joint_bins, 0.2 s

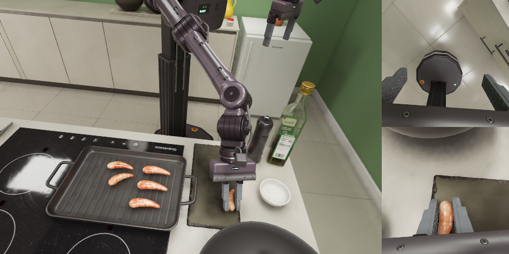R joints 79 16 -134 10 -39 16 146, 766 -461 26, 47 -32 -82, -56 -83 0, 20. L joints 149 -9 -141 83 -31 64 -170, 512 -27 307, 0 0 -100, 0 -100 0, 110. Torso joints 797. Camera 924 -775 567, -56 51 -65, 64 77 6

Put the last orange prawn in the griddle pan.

142 142 148 155 118 107 115 41 129 128 128 128 128 128 128 255 127
